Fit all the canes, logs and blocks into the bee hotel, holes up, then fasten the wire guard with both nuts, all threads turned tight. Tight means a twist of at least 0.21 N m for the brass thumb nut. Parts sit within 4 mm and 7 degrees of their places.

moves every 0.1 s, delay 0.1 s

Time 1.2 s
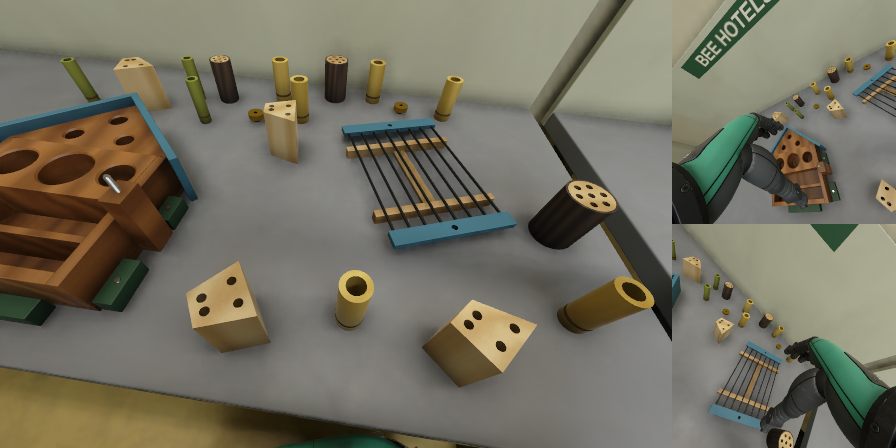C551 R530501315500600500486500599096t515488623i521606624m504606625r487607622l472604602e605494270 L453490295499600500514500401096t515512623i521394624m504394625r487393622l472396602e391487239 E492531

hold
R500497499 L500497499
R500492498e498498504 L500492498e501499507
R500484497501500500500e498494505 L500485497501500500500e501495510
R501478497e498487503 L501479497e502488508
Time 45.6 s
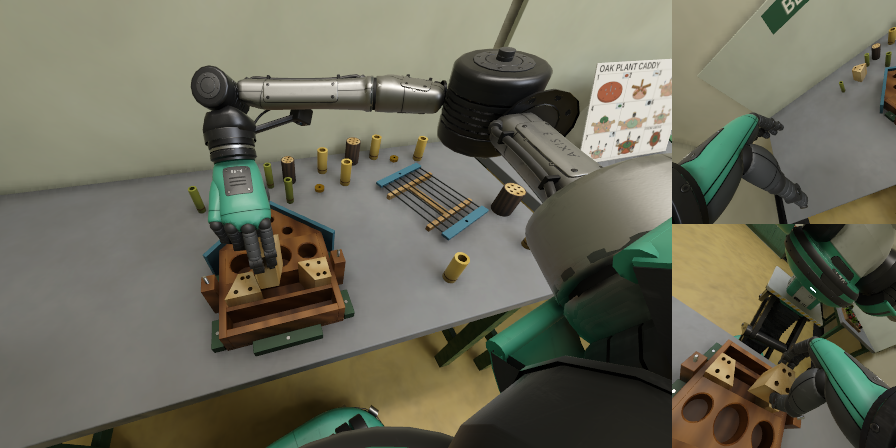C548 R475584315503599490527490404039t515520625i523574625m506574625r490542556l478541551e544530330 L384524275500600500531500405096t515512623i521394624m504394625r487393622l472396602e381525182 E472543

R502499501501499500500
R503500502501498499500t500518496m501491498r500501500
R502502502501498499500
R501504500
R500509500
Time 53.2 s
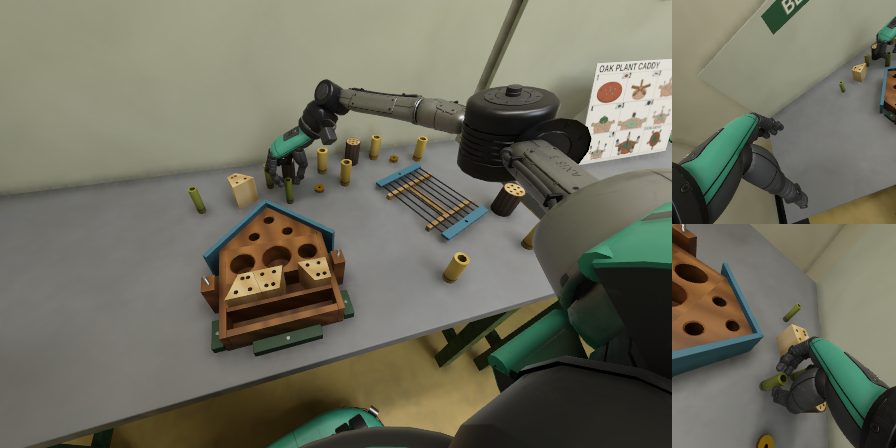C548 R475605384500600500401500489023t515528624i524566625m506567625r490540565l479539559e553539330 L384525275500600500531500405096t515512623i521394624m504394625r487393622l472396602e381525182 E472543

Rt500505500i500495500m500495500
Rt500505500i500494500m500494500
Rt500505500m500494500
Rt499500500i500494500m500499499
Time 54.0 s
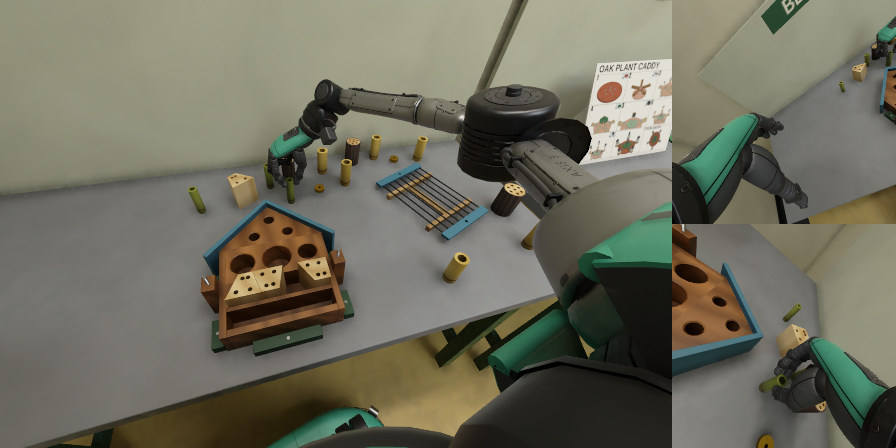C548 R475605384500600500401500489014t515531624i524558626m507560625r490540566l478539559e553539330 L384525275500600500531500405096t515512623i521394624m504394625r487393622l472396602e381525182 E472543

Rr500500497l501501497
Rm500494498r500500497
Rr500500497l500500498
Rr500500497l500500498
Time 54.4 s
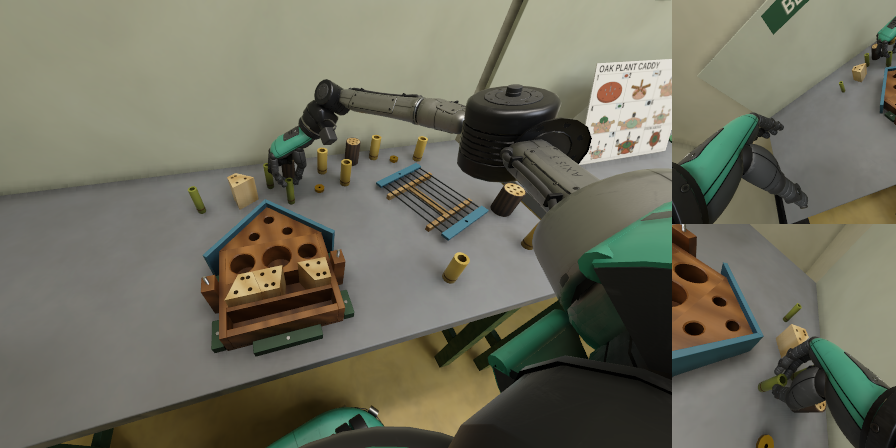C548 R475605384500600500401500489013t515532625i524559625m506560626r490540562l479540556e553539330 L384525275500600500531500405096t515512623i521394624m504394625r487393622l472396602e381525182 E472543

hold
Rm500495498r500501497l500501498
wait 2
R500493500r500501499l500501499
R500485500e502490501
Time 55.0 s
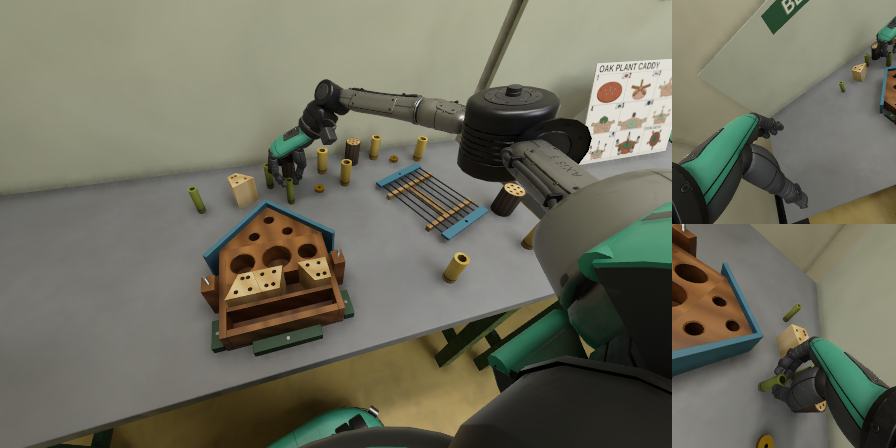C548 R475605384500600500401500489013t515532625i524559625m506560626r490541558l479541553e553539330 L384525275500600500531500405096t515512623i521394624m504394625r487393622l472396602e381525182 E472543

R500469500e505482501
R500456498r499501499e506477501
R498444494500498500500
R496443486500494500500
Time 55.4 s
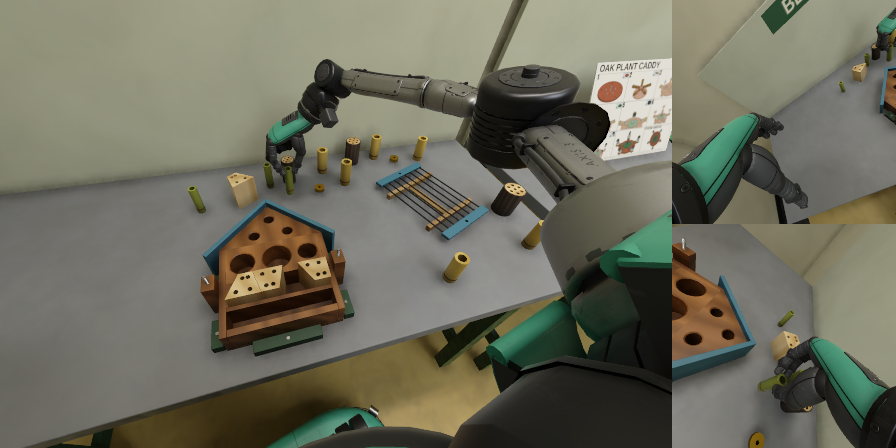C548 R475594384500600500401500490013t515532625i524559625m506560626r490542557l478542552e555533330 L384524275500600500531500405096t515512623i521394624m504394625r487393622l472396602e381525182 E472543

R492457468500488500500
R487476450500483500500
R484496441499481500500t501511497i499495499m500494497r500501499l500500499e510494498
R485509444499482500500t501512496m500493497
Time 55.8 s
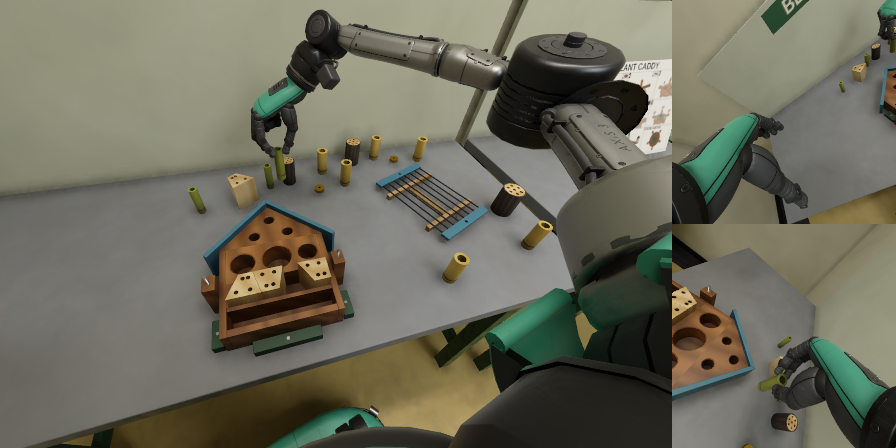C548 R471577372500600501403500475013t515532625i524559625m506560626r490542557l478542552e559526329 L384525275500600500531500405096t515512623i521394624m504394625r487393622l472396602e381525182 E472543

R490522461499487500500t501513496i499494498
R494529479499492500500
R498525492
R499516497500499500500
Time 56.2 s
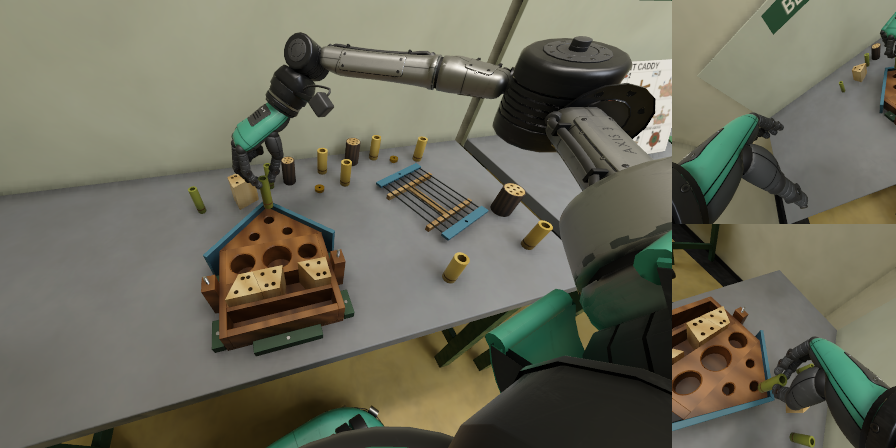C548 R467584356500600500410500457012t516532624i524558625m507560626r490543556l478542551e560528329 L384525275500600500531500405096t515512623i521394624m504394625r487393622l472396602e381525182 E472543

R500508500
R500504500
hold
hold
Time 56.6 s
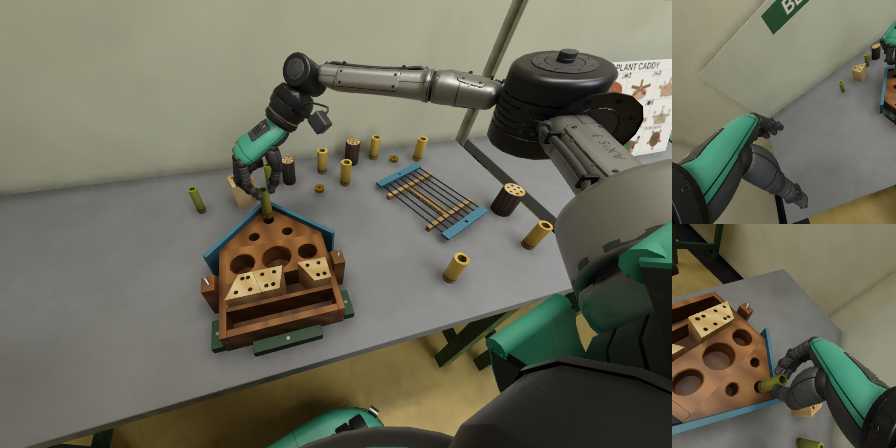C548 R467589355500600500410500456012t516532624i524558625m507560626r490543556l478542551e560530329 L384525275500600500531500405096t515512623i521394624m504394625r487393622l472396602e381525182 E472543

hold
R500501499500500501500
R500502497501500502500
R501506497
R501511499
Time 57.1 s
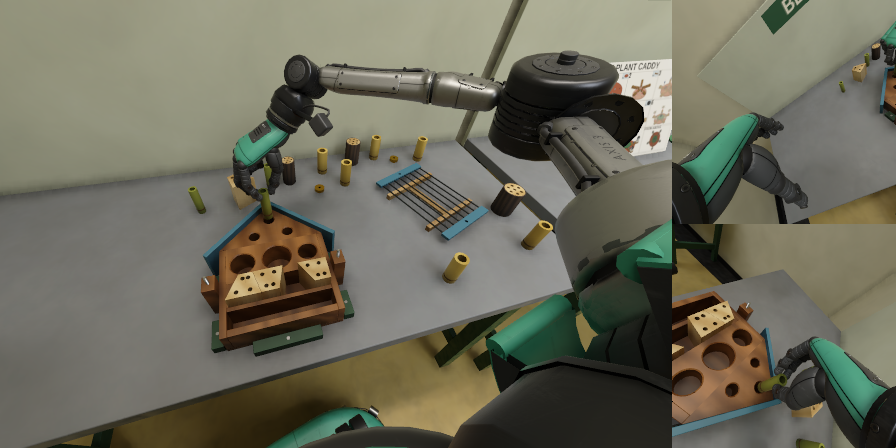C548 R467589355499600501410499456012t516532624i524558625m507560626r490543556l478542551e561530329 L384525275500600500531500405096t515512623i521394624m504394625r487393622l472396602e381525182 E472543

R500519500e497505501
R499524500e495507501
R499525500e497509500
R500522500e497509500
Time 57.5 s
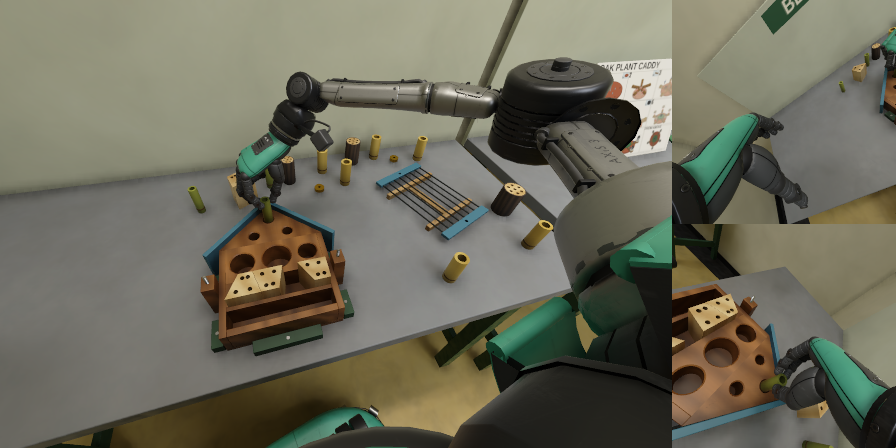C548 R467596354498600501410499456012t516532624i524558625m507560626r490543556l478542551e560532329 L384525275500600500531500405096t515512623i521394624m504394625r487393622l472396602e381525182 E472543

R501517500
R501509500
R500504500
hold
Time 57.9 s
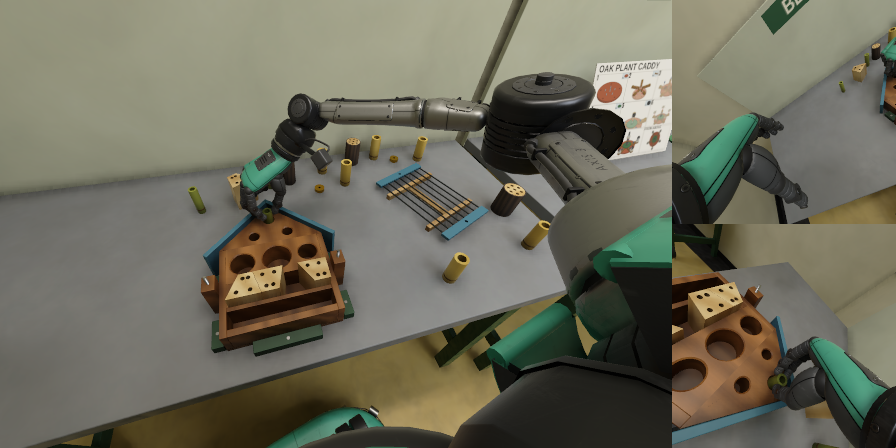C548 R467603354498600501410499456012t516532624i524558625m507560626r490543556l478542551e559535329 L384525275500600500531500405096t515512623i521394624m504394625r487393622l472396602e381525182 E472543

hold
hold
Rt500506498i499497499m500497498
Rt500501500i500499500m500499500
Rt500499500i500501500m500501500
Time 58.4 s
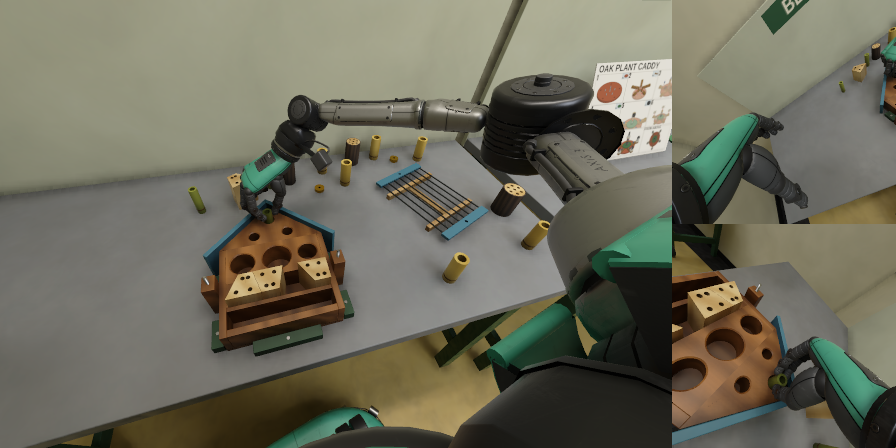C548 R467603354498600501410499456013t515532624i524559625m507560626r490543556l478542551e559536329 L384525275500600500531500405096t515512623i521394624m504394625r487393622l472396602e381525182 E472543

Rt500499500i500502500m500502500
Rt500498500i500503500m500502500
Rt500498500i500503500m500503500
Rt500496500i500506500m500505500r500499504l501499503
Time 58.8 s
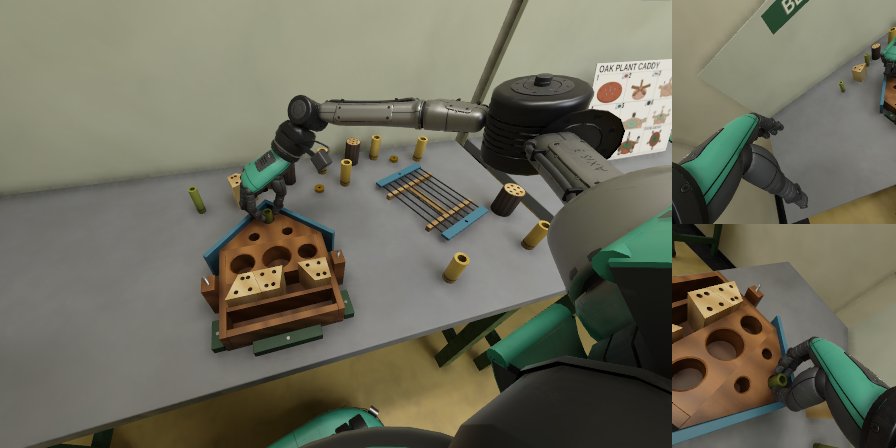C548 R467604354498600501410499456018t515529625i525561626m507563626r490543556l478542551e559536329 L384525275500600500531500405096t515512623i521394624m504394625r487393622l472396602e381525182 E472543

Rt500498500l500499503
Ri499503500r500498507l501498506
Ri499501500r500500504
R500496500r500501503l500500503
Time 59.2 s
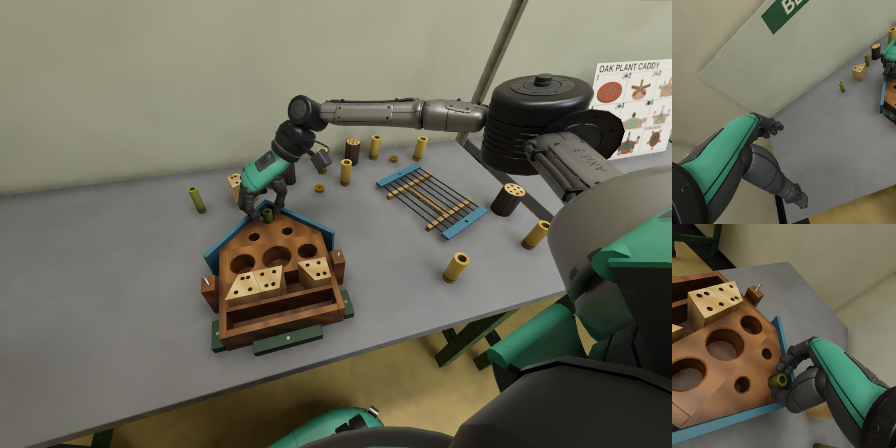C548 R467604354498600501410499456025t515527625i524566626m507567626r490541562l478540556e559536329 L384525275500600500531500405096t515512623i521394624m504394625r487393622l472396602e381525182 E472543

R500489500r500500502l500500502
R500477504500503500500t500496500i500505500m500504500
R499466510499508500500
R497466520499516500500r500499501l501500501
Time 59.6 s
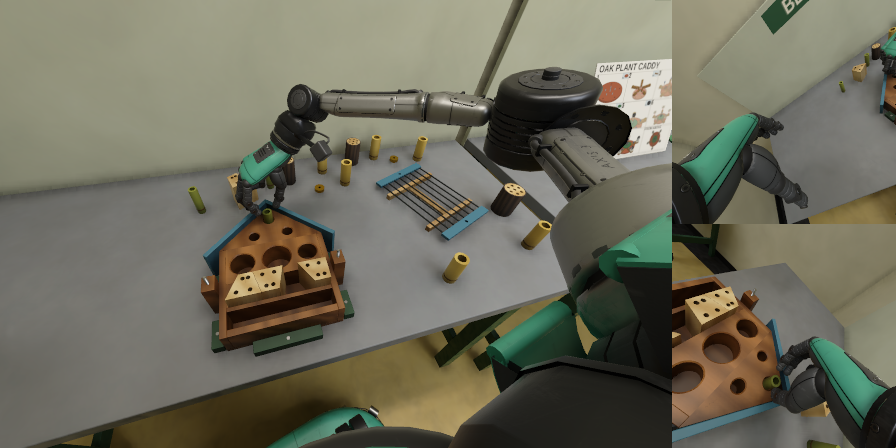C548 R467597355498600501409499459029t515525625i524569626m507569626r490541564l478539558e560534329 L384525275500600500531500405096t515512623i521394624m504394625r487393622l472396602e381525182 E472543

R495476531499523500500e498485500
R494488537499528500500m500500499r500499501e494488501
R494494537499529500500r500500501e492488501
R494498535500530500500r500500501e492491501
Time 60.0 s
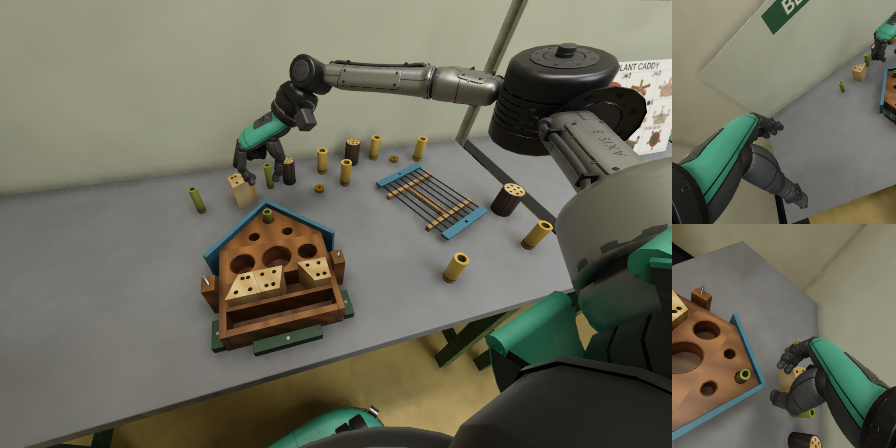C548 R464589368498600500400498491033t515523625i524571626m507571625r490540565l479539559e559528329 L384525275500600500531500405096t515512623i521394624m504394625r487393622l472396602e381525182 E472543

R494498534500530500500e489490501
R495500534500530500500
R495500535500529499500
R494503536500529499500
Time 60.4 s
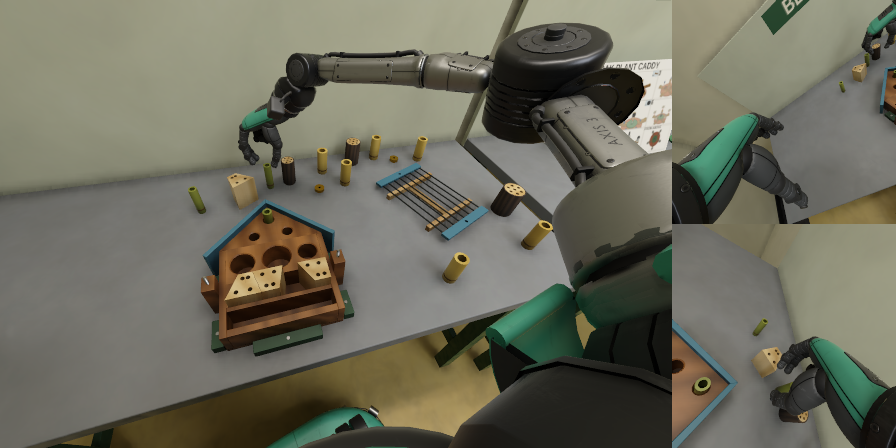C548 R462588382499600499405499532033t515523625i524571626m507571625r490540566l479539559e555524330 L384525275500600500531500405096t515512623i521394624m504394625r487393622l472396602e381525182 E472543

R493506537500528499500
R494512533501525500500
R495518527501519500500e473504498
R497520517501512500500
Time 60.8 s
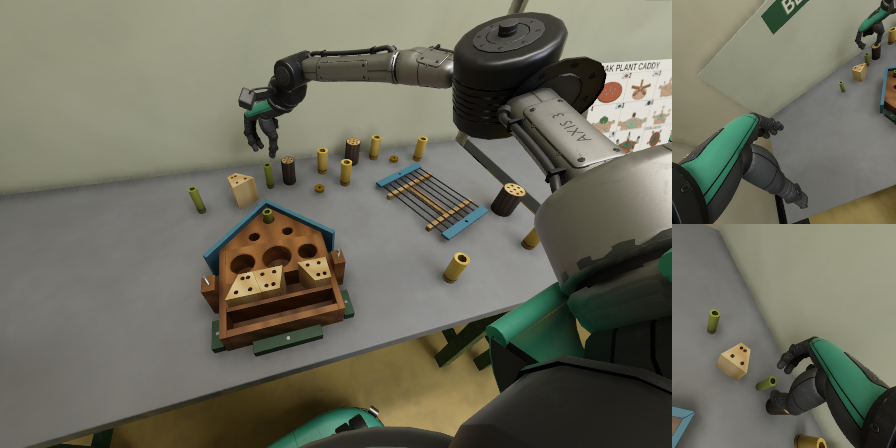C548 R460592396499600499423500564033t515523625i524571626m507571625r490540566l479539559e544523330 L384525275500600500531500405096t515512623i521394624m504394625r487393622l472396602e381525182 E472543

R499516508
R500510502
R500505500
R500503499
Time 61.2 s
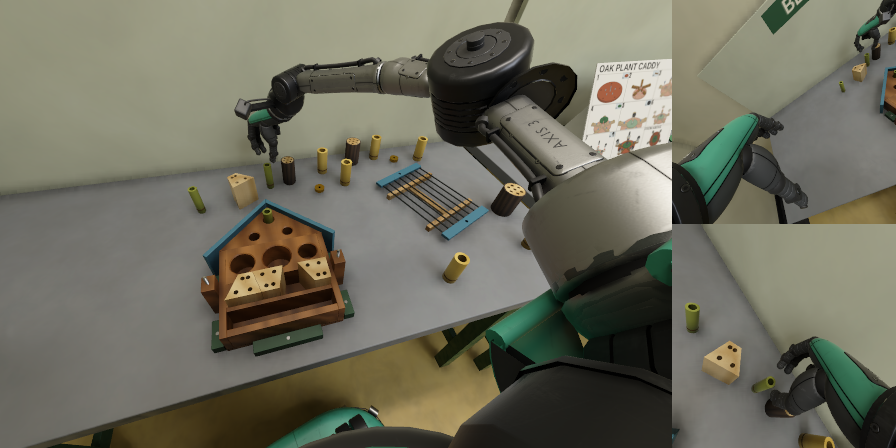C548 R459597399499600500428500569033t515523625i524571626m507571625r490540566l479539559e539526329 L384525275500600500531500405096t515512623i521394624m504394625r487393622l472396602e381525182 E472543

hold
hold
hold
R499506498500501499500t500501500i500499500
R498511497t500504500i500497500m500498500
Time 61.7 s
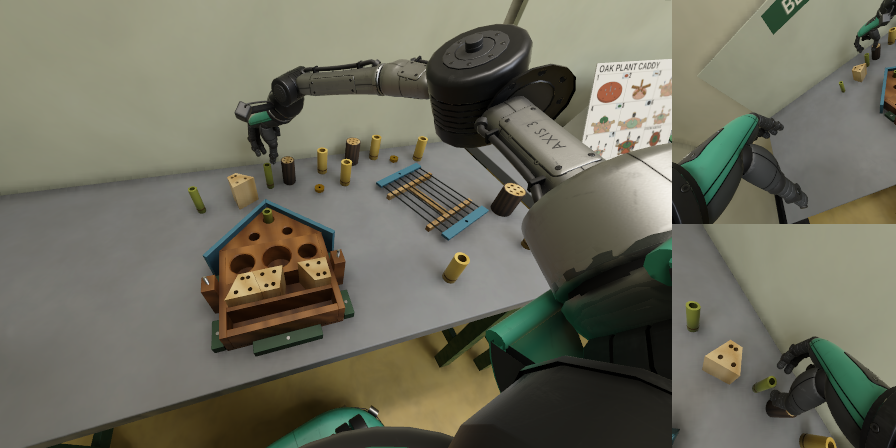C548 R459598399499600500428499569033t515523625i524571626m507571625r490540566l479539559e539526329 L384525275500600500531500405096t515512623i521394624m504394625r487393622l472396602e381525182 E472543

R498516497t500504499i500498500m499499500
R500515500t500508498i500496499m499497499r500500498l500500499
R501513500t500502500i500496500m500496500r500500501l500500501
R501509500t500501500i500498500m500499500r500500501l500499500
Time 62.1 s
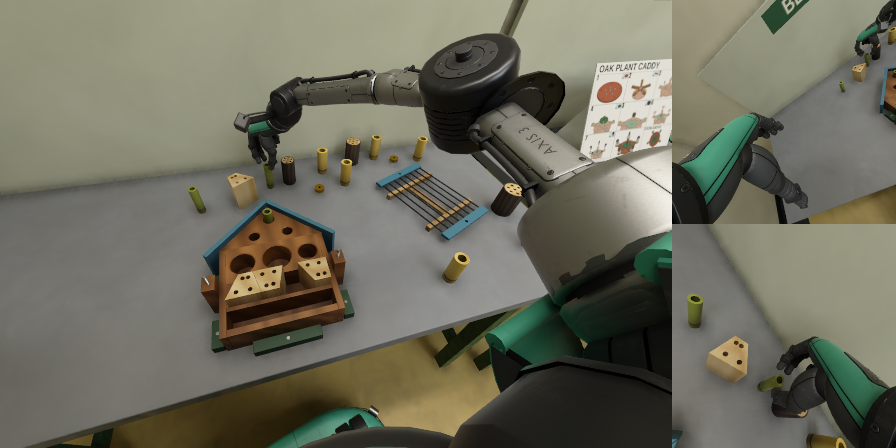C548 R459603398500600500429500570026t515528624i524569625m506569625r490540566l479539559e537529329 L384525275500600500531500405096t515512623i521394624m504394625r487393622l472396602e381525182 E472543

R500504500t500504500i500498500m500498500r500500499l500500499
Rt500499500i500499500m500501500r500500499l501500500
Rt500502500i500498500m500498500
Rt500499500r500500501l500500501
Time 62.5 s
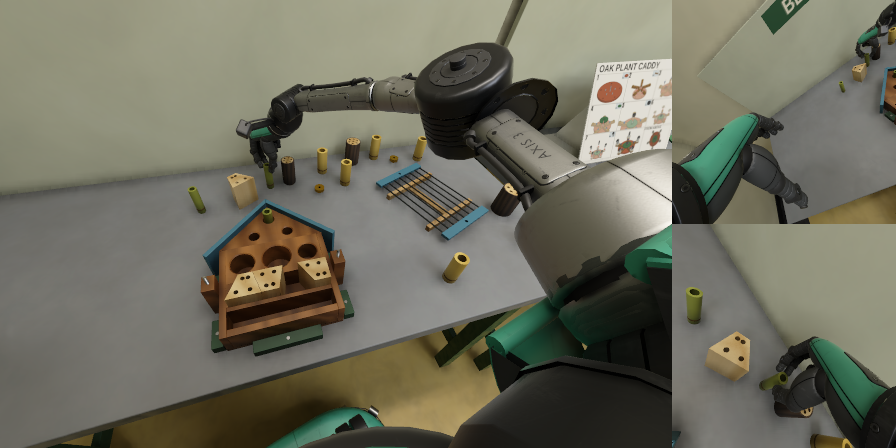C548 R459606399500600500429500570021t515530624i524565625m506567625r490540565l479539559e537530329 L384525275500600500531500405096t515512623i521394624m504394625r487393622l472396602e381525182 E472543

Rt500503500i500495500m500496500
Rm500496500
Ri500495500m500496501
Rt500498501i500495500m500496501
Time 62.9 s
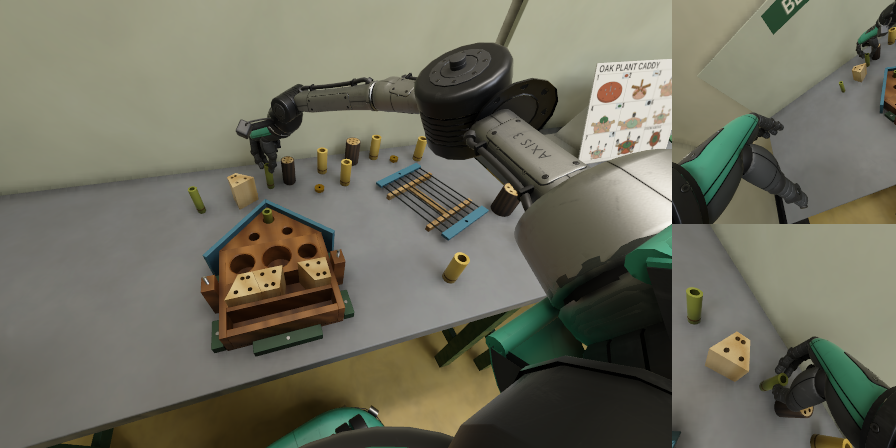C548 R459606399500600500429500570016t515532624i524561625m506563625r490540566l478539560e537530329 L384525275500600500531500405096t515512623i521394624m504394625r487393622l472396602e381525182 E472543

Rt500501500i500499500m500500499
Rt501507498i499498499m500499498r500500499l501500499
Rt501513496i499498498m500498498r500500497l501500497
Ri499496498
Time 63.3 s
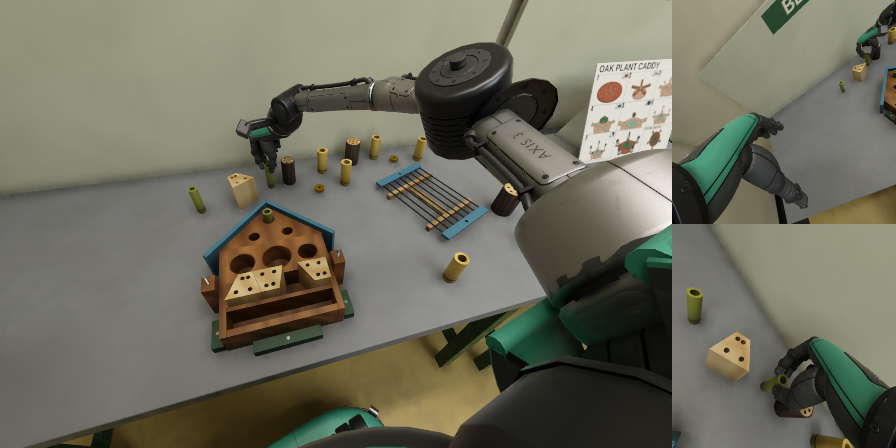C548 R459606399500600500429500570014t515532624i524560625m506562625r490540565l479539559e537530329 L384525275500600500531500405096t515512623i521394624m504394625r487393622l472396602e381525182 E472543

Ri499495498m500495498r500500497l501500497
Rt500508498r500500497l501500497
hold
Rr500500497l500500498
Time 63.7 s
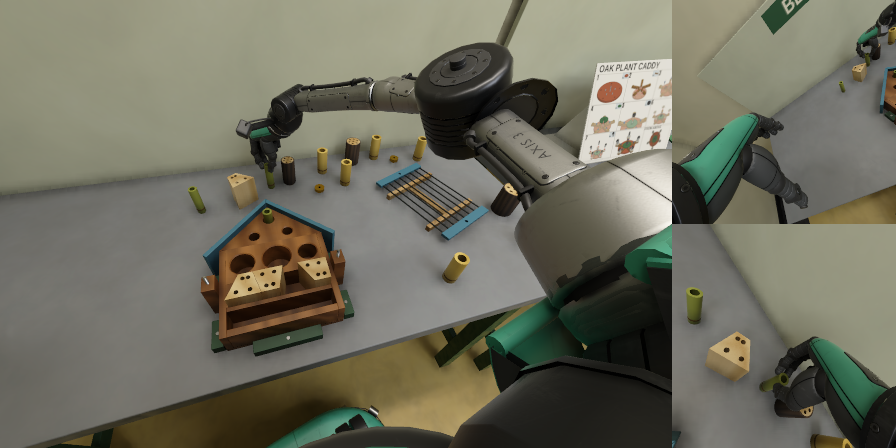C548 R459606399500600500429500570012t516533624i523560625m506562625r490540561l479539555e537530329 L384525275500600500531500405096t515512623i521394624m504394625r487393622l472396602e381525182 E472543

Rr500500497l500500498
hold
Rr500501498l500501498
hold
R500498500
R500493500r499501499l500501499
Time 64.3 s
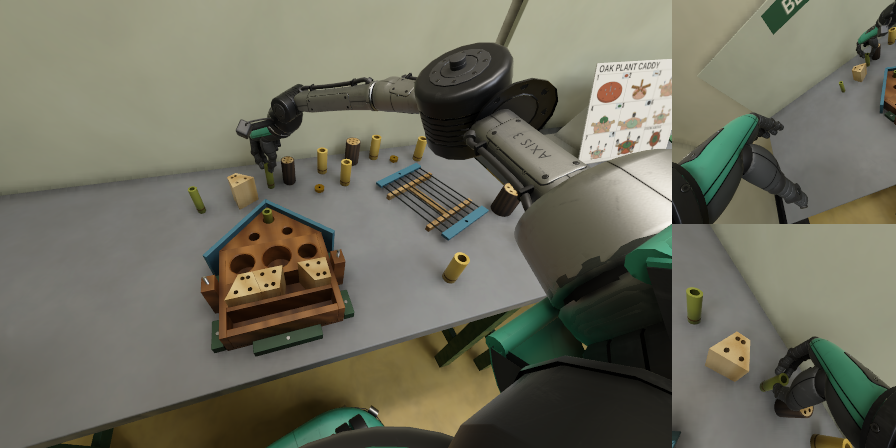C548 R459606399500600500429500570013t515533624i523559625m506562624r490540558l479540552e537530329 L384525275500600500531500405096t515512623i521394624m504394625r487393622l472396602e381525182 E472543

R500485500
R500470499
R501455499r500501499l500501499e507475500
R501444495e511468498
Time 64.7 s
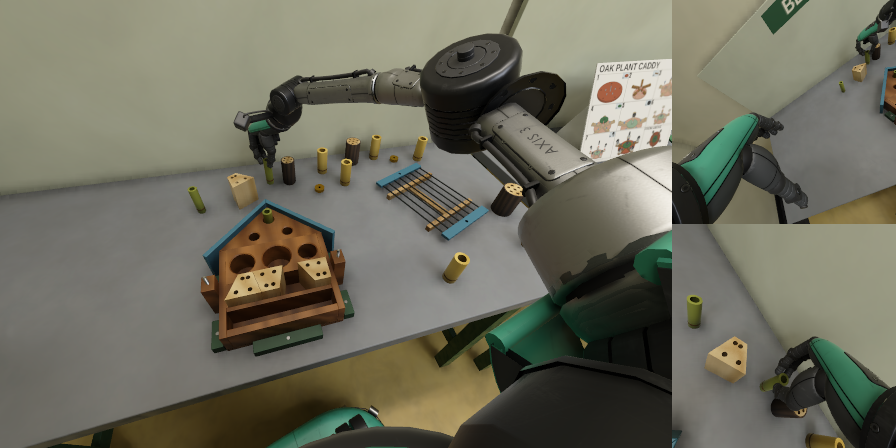C548 R459600398500600500429500570013t515533624i523559625m506562624r490541557l478541551e538527329 L384525275500600500531500405096t515512623i521394624m504394625r487393622l472396602e381525182 E472543

R501443487e514467497
R501456468e523464494 Le500500499
R502473449e531468493
R504490437e532476493
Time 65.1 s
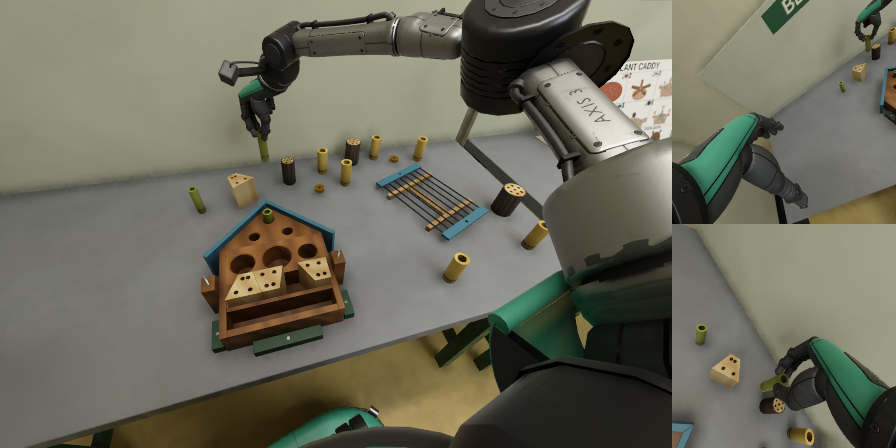C548 R459579393500600501429499570012t515533624i523559625m506562624r490542556l478542550e545514328 L384525275500600500531500405096t515512623i521394624m504394625r487393622l472396602e381525182 E472543

R503496434e529483493
R503500433e524492495
R503502434e520494495
R503506437e513495496
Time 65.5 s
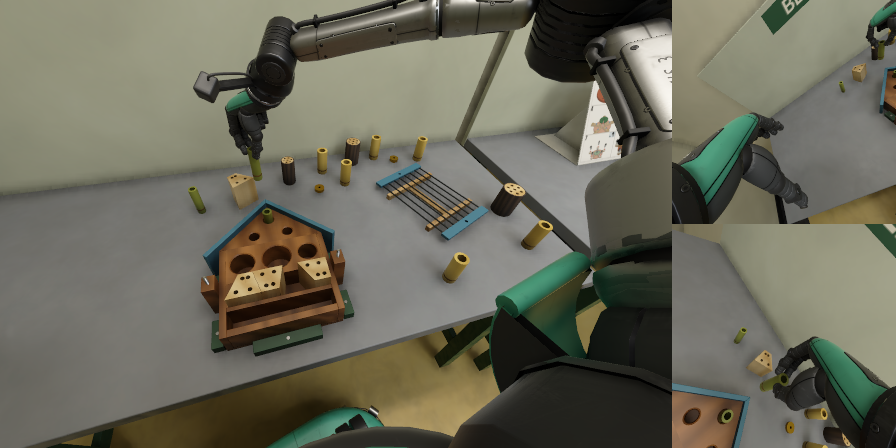C548 R460576367500600501429499570012t515533624i523559625m506562624r490542556l478542550e557506325 L384525275500600500531500405096t515512623i521394624m504394625r487393622l472396602e381525182 E472543

R503513442e505495497
R501522459
R501529477
R500525492
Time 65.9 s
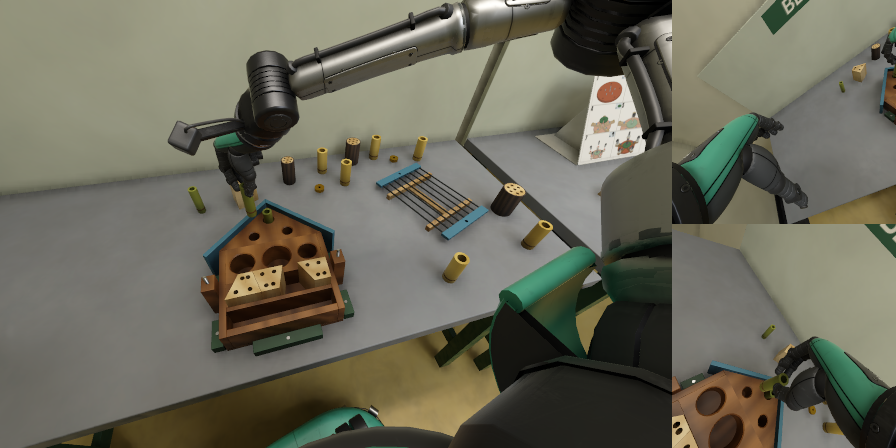C548 R462580344500600501429499570012t515533624i523559625m506562624r490542556l478542550e560504324 L384524275500600500531500405096t515512623i521394624m504394625r487393622l472396602e381525183 E472543

R500516498
R500508500
hold
R500501500
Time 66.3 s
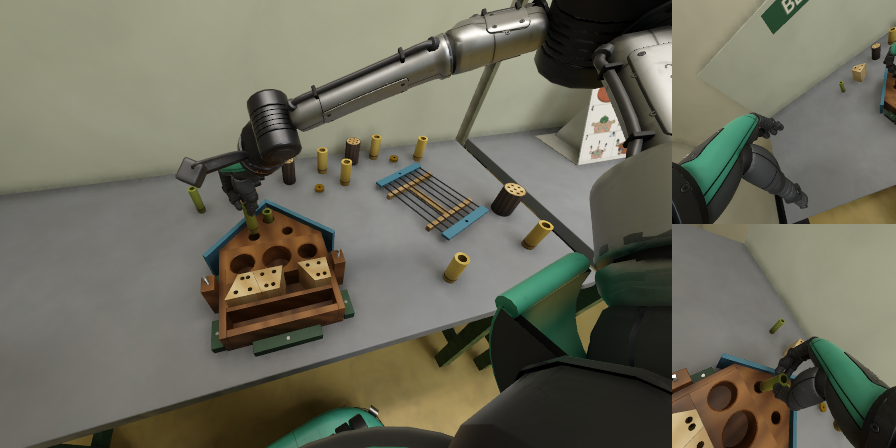C548 R462588342500600500429500570012t515533624i523559625m506562624r490542556l478542550e559507325 L384525275500600500531500405096t515512623i521394624m504394625r487393622l472396602e381525182 E472543

hold
hold
hold
hold
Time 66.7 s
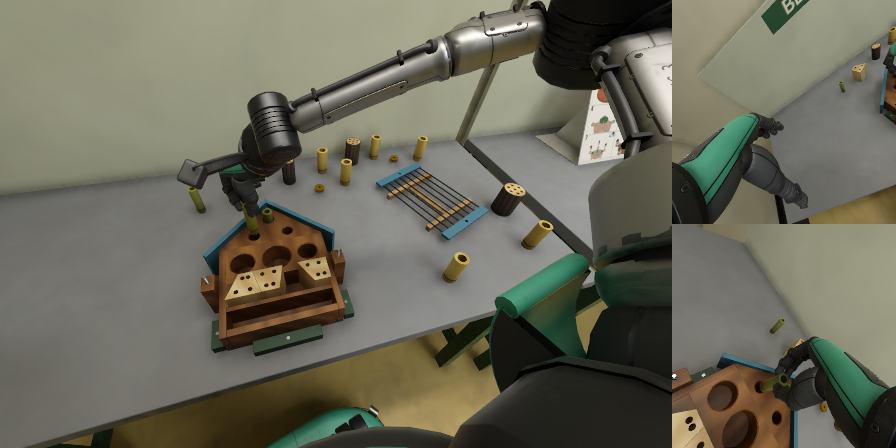C548 R462588342500600500429500570012t515533624i523559625m506562624r490542556l478542550e559507325 L384525275500600500531500405096t515512623i521394624m504394625r487393622l472396602e381525182 E472543

R499502499499500499500
R497505499
R497509500t499509497i500496499m500495499r500501500
R499513500
R500519500
